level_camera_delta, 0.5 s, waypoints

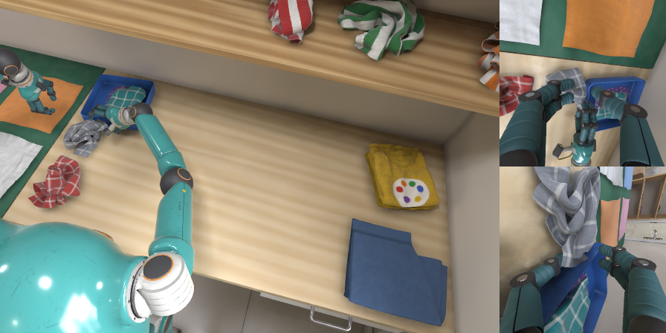R -485 1015 814, -79 55 28, -52 -83 20, 47, tips 0 -33 146, 12 31 147, -12 31 147. L -609 901 792, 3 97 26, 14 -26 96, 25, tips 0 22 146, 12 -21 147, -12 -21 147. Base. Camera 1842, 5 84 53, 100 -6 0

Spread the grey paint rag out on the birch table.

R497495501500500500498t500501500i500500500m500500500 L500500500500500500499t500500500i500500500m500501500
